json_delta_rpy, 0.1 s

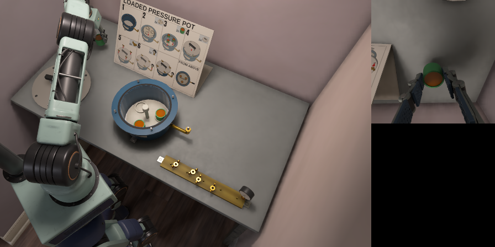R 427 612 74, 18 17 -97, -67 74 0, 42. Camera 124 -408 1072, 30 37 -88, 78 -62 0

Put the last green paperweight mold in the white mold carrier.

{"arm": {"position": {"x": -2.7, "y": -22.3, "z": 7.3}, "rotation": {"roll": 0.2, "pitch": -0.2, "yaw": 2.3}, "grip": 0.29}}
